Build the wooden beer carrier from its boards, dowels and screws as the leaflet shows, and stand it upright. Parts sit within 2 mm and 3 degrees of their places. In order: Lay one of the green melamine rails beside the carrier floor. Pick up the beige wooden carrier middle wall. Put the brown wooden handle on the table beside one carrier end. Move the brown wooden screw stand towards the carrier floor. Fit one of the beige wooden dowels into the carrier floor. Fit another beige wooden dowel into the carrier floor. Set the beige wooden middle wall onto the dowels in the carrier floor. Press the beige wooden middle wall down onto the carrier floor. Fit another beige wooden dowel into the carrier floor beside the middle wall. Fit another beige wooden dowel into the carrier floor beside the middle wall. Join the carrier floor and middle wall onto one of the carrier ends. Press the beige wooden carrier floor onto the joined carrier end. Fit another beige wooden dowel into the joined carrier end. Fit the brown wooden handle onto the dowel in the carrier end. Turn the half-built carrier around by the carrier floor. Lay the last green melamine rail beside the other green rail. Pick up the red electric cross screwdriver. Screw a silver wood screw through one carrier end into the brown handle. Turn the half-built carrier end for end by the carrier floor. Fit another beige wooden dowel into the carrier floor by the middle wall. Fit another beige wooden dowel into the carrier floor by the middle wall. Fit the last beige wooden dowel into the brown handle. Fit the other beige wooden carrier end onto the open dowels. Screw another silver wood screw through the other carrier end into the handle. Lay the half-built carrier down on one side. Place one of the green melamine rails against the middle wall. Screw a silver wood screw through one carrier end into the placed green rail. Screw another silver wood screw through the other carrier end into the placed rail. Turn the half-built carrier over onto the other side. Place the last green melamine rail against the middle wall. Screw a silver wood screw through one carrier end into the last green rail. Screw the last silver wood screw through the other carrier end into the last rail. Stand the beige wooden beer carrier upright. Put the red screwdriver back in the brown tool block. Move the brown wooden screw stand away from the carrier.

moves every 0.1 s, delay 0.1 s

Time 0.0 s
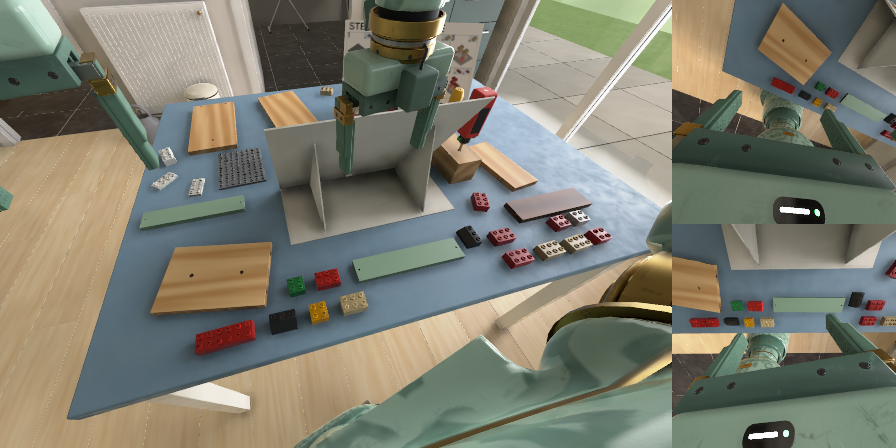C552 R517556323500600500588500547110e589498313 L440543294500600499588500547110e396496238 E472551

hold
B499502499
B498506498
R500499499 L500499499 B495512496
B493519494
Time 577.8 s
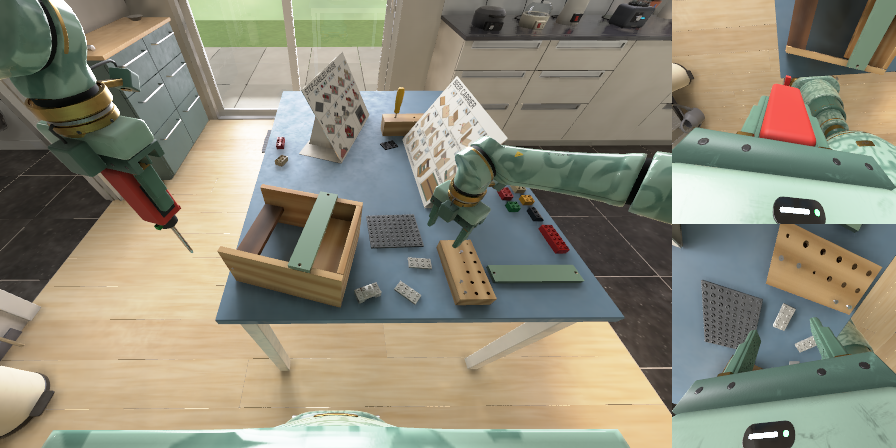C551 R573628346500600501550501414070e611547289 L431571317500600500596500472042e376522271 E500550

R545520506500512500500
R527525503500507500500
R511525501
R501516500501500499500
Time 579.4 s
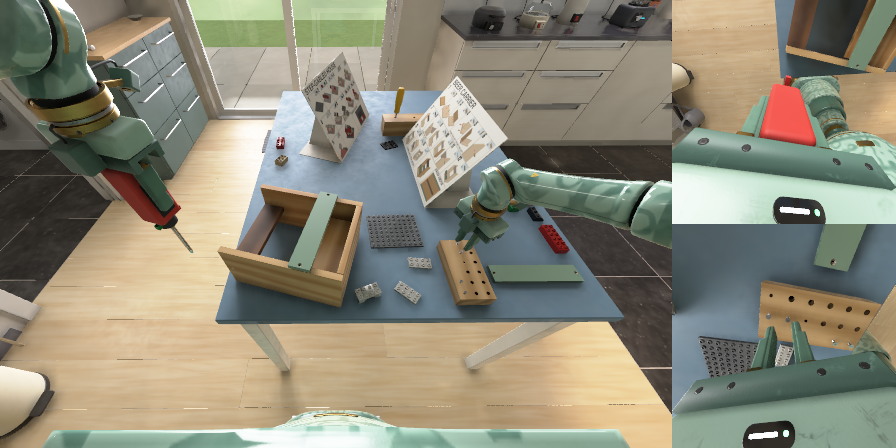C551 R586643347500600501540500408022e611555287 L431571317500600500596500472042e376522271 E500550

R503519498
R501514499
hold
hold
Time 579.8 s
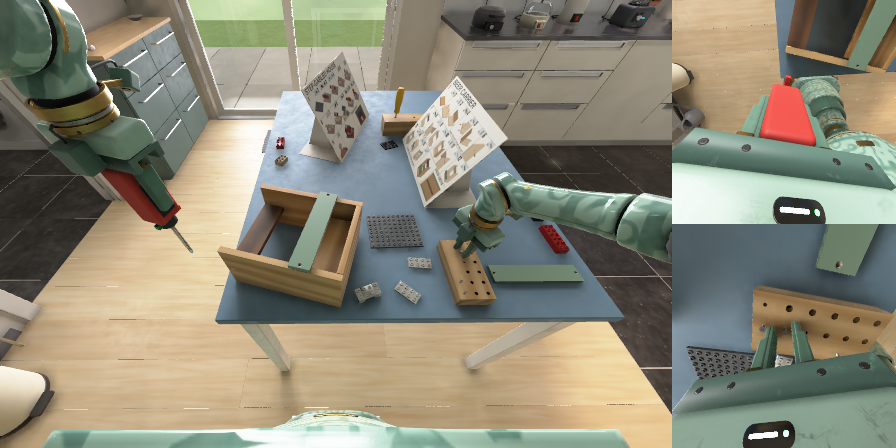C551 R587649347499600501540501408022e610559287 L431571317500600500596500472042e376522270 E500550

hold
R500500499500500500478
R500500500
hold
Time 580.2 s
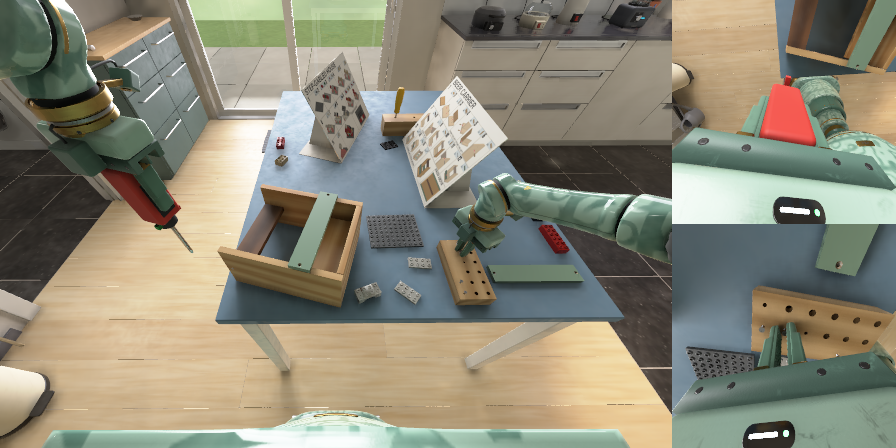C551 R587649347499600501540501408007e610559287 L431571317500600500596500472042e376522271 E500550

hold
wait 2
R500487500
R500474500
R498463499
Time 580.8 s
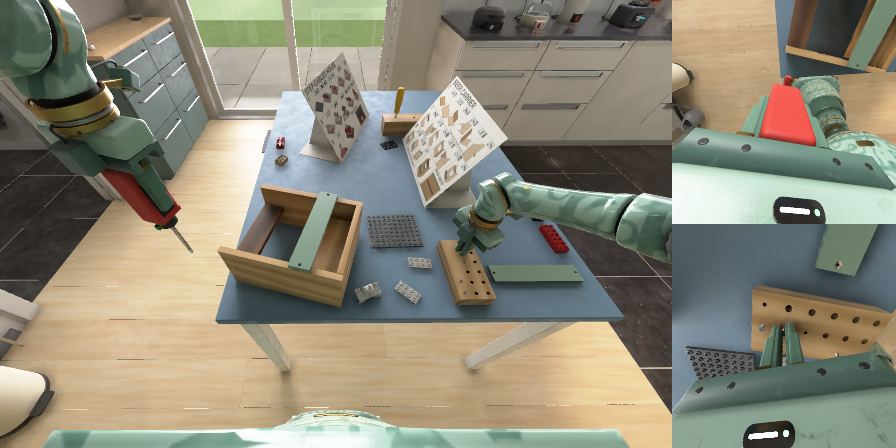C551 R587647347499600501540501408006e611558287 L431571317500600500596500472042e376522270 E500550

R495458497
R487453496499499500500
R479452495499497500500
R468456492499495500500
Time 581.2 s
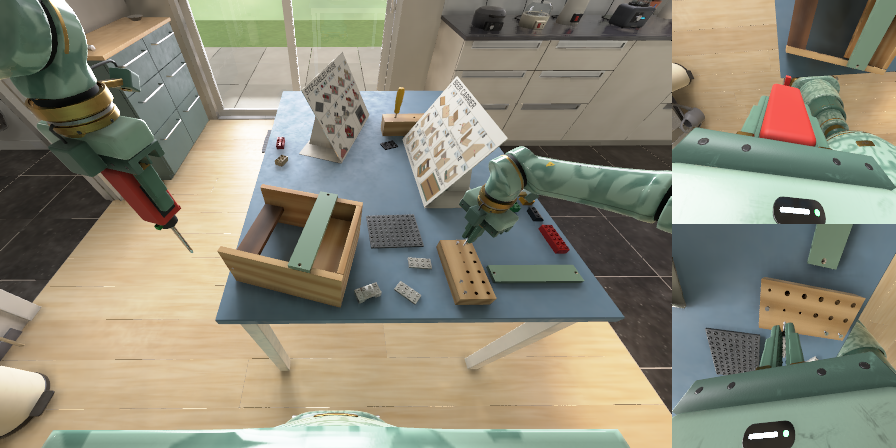C551 R585630346499600501541501409006e615548285 L431571317500600500596500472042e376522271 E500550

R460464489499493500500
R453476487500492500500
R448485486500492500500
R446490485499491500500
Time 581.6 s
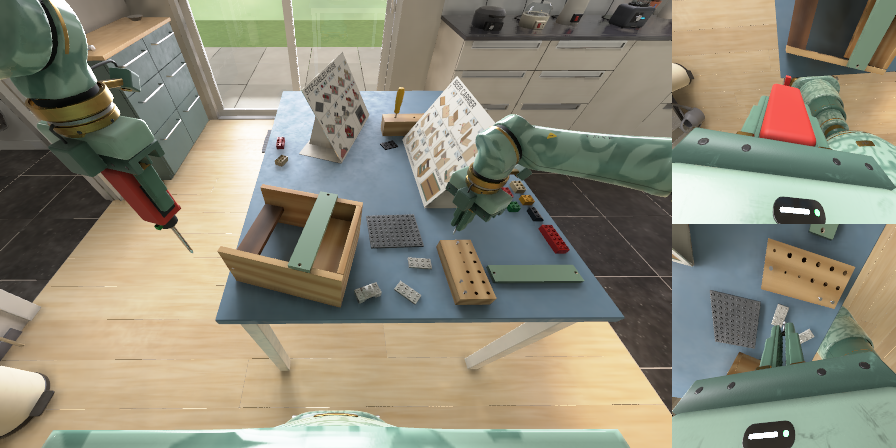C551 R569615342500600501549501413006e613541288 L431571317500600500596500472042e376522271 E500550

R445491485499491500500
R445491486500491500500
R446491486500491501500
R447491485500491501500
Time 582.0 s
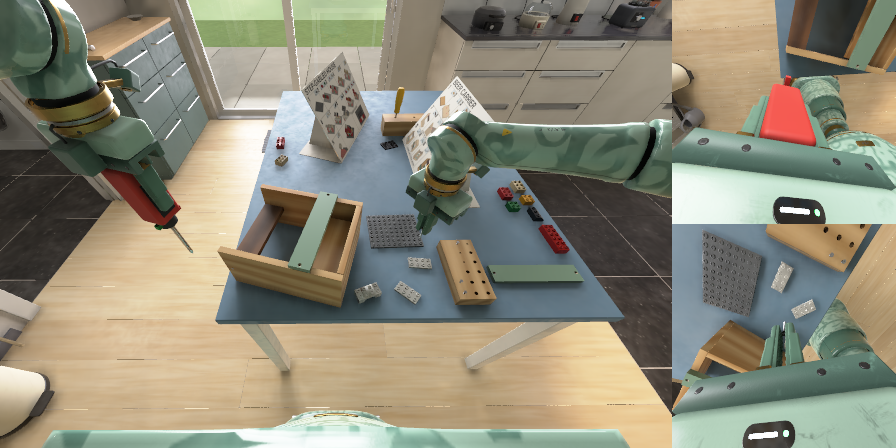C551 R543611336500600500561500421006e600539297 L431571317500600500596500472042e376522271 E500550

R446491485500491500500
R446491485500492500500
R446492485500492500500
R447492486500491501500
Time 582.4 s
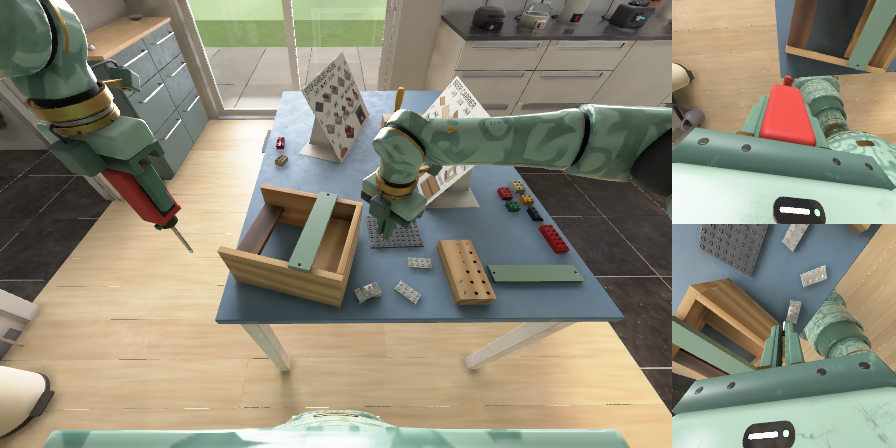C551 R520607329501600500570500429006e584537304 L431571317500600500596500472042e376522271 E500550

R446491486500491501500
R446491485500491500500
R447491485500491500500
R448495486500491501500e452503502
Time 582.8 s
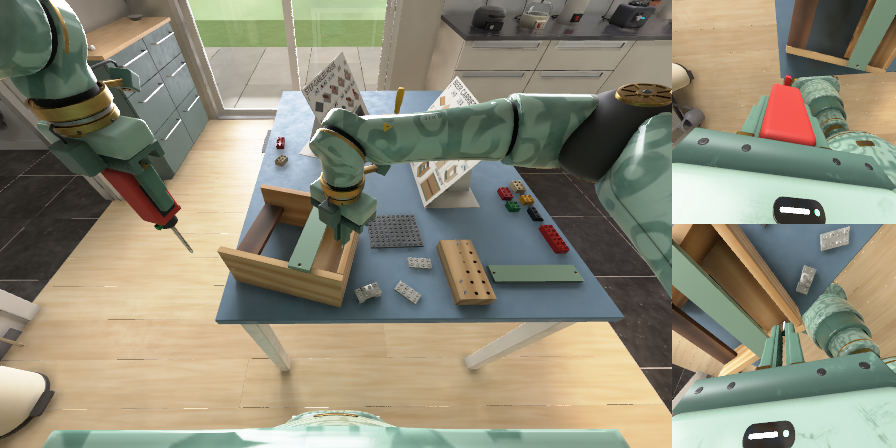C551 R500604324501600500578499438006e569536307 L431571317500600500596500472042e376522271 E500550

R452501487500492501500e456508499
R469513491
R486520496501498501500
R498516499
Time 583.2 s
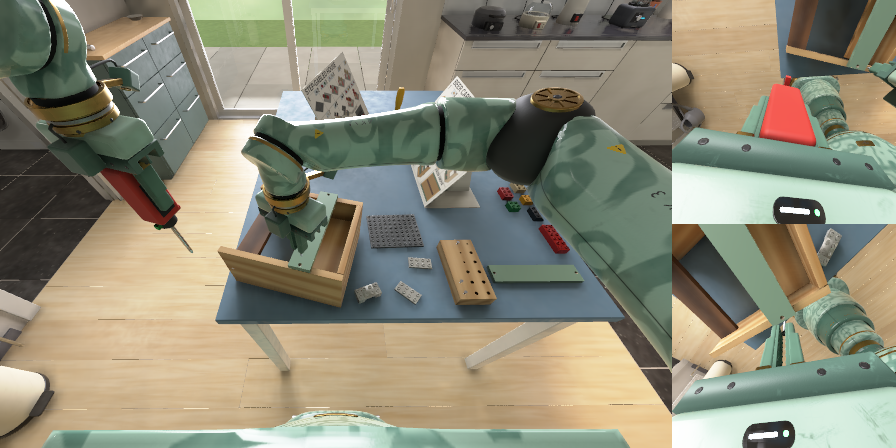C551 R481605319501600499584499446006e552538307 L431571317500600500596500472042e376522271 E500550

R501506500
hold
hold
R501502500501500501500
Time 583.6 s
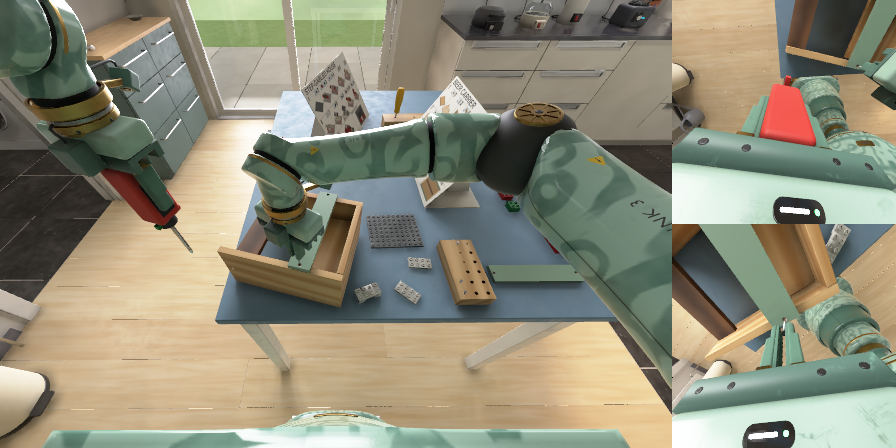C551 R480609319500600500585500447006e551541307 L431571317500600500596500472042e376522270 E500550

R501505500501500502500
R501506499501500502500
R500506499
R500505499
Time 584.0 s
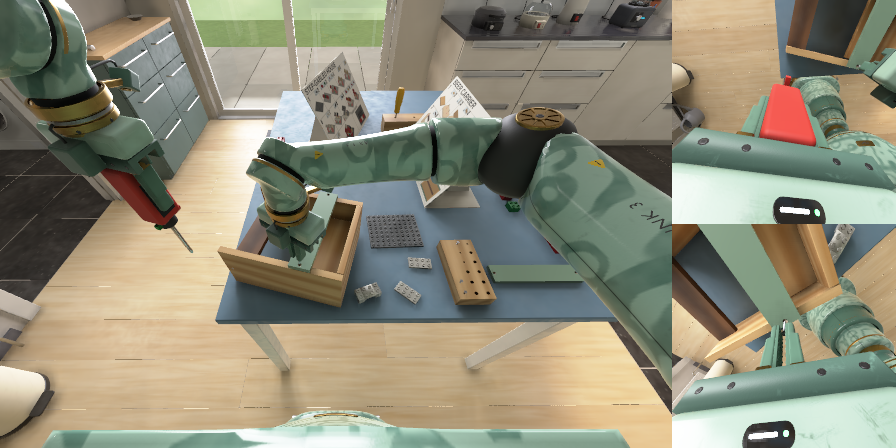C551 R481611319498600501585503447006e552543307 L431571317500600500596500472042e376522270 E500550

R500505499
hold
hold
hold
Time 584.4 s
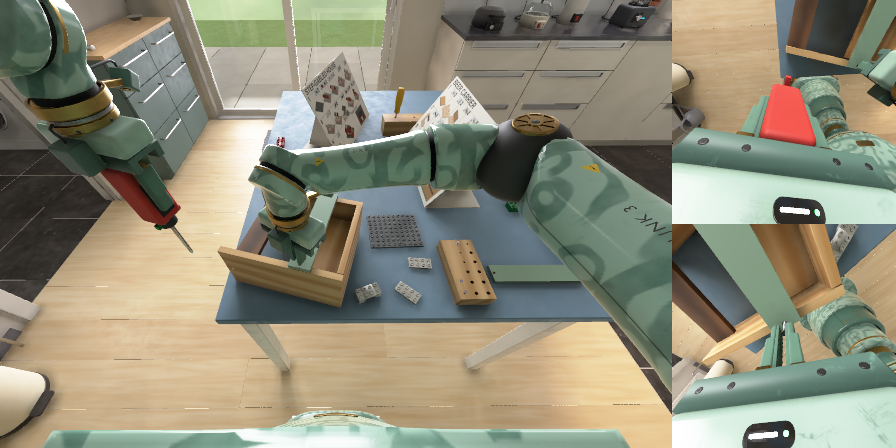C551 R481613319498600501585502447006e552543307 L431571317500600500596500472042e376522270 E500550

R500501500
R500504500
R500505499
R500504499
hold
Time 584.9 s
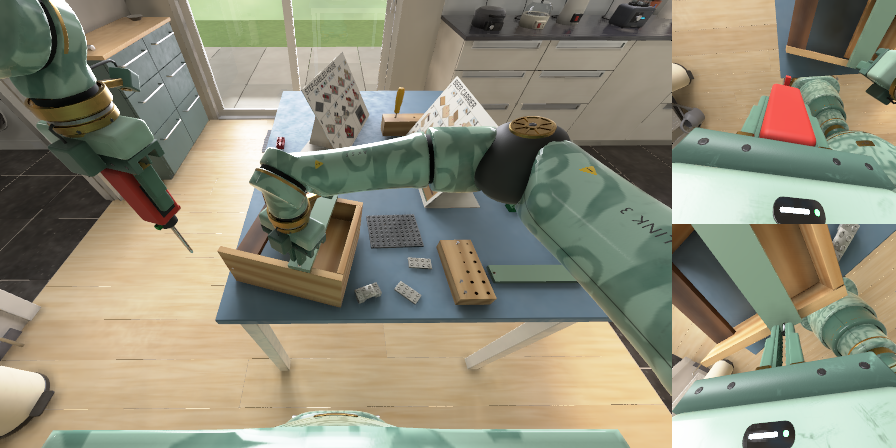C551 R481614319498600501585502447006e552544307 L431571317500600500596500472042e376522270 E500550

hold
hold
R501500500500500500516
hold
hold
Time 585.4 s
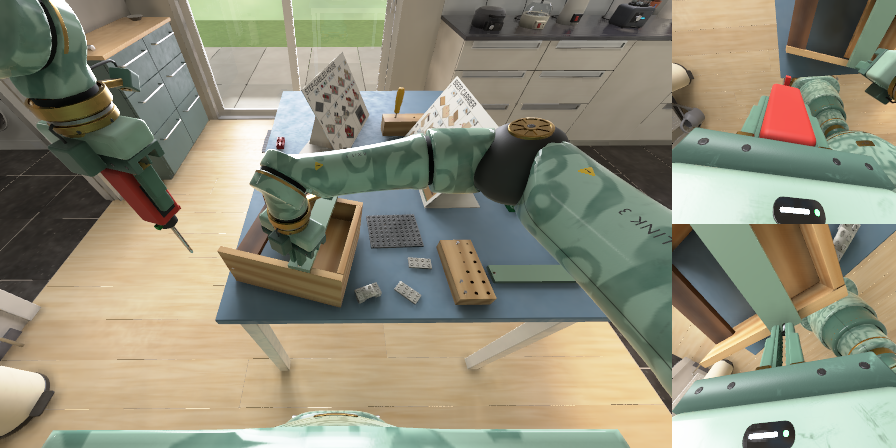C551 R481615319498600501585502447006e552545307 L431571317500600500596500472042e376522271 E500550

hold
hold
R500500499
R500493499
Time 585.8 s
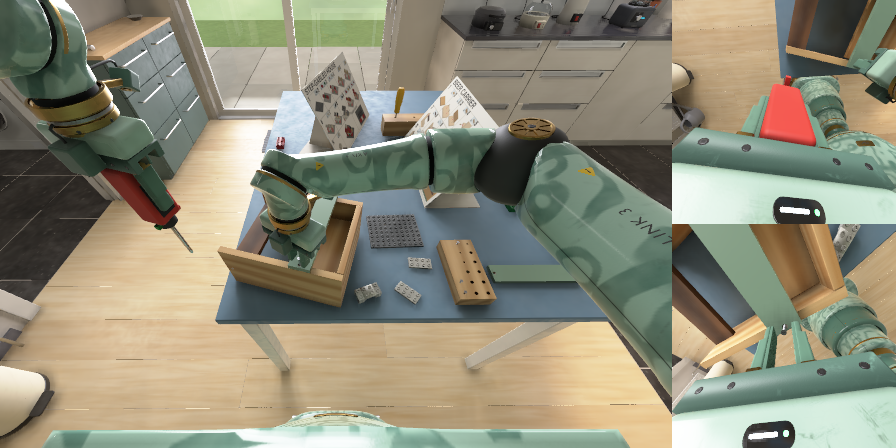C551 R481615319498600501585502447022e552545307 L431571317500600500596500472042e376522270 E500550

R501481499
R510473499
R525473499
R539478498
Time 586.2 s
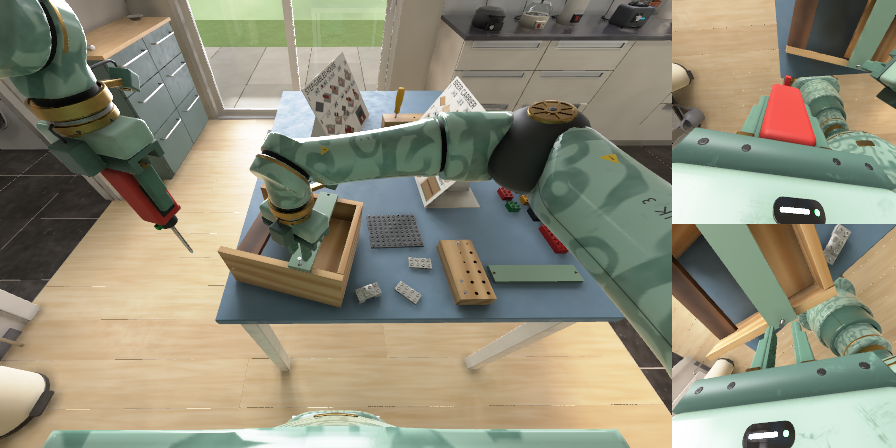C551 R484607319498600502585503447022e554540307 L431571317500600500596500472042e376522271 E500550

R547484498
R551488498499500499500
R552490498
R553490497e550493488
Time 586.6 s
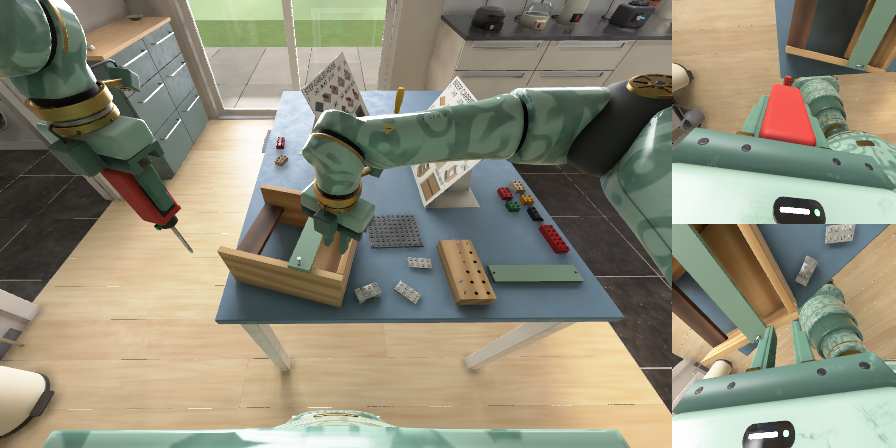C551 R503601318498600502585502447022e572534307 L431571317500600500596500472042e376522270 E500550

R553490497499500499500e548494485
R553490497e548493481
R553491497
R553491497
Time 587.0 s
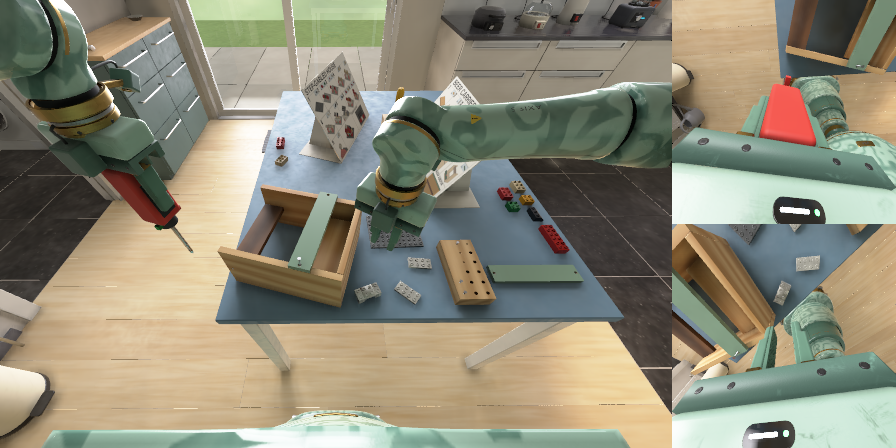C551 R528596317498600501585502447022e598531298 L431571317500600500596500472042e376523271 E500550

R552491497
R553490497499500499500
R553490497499500498500
R552491497
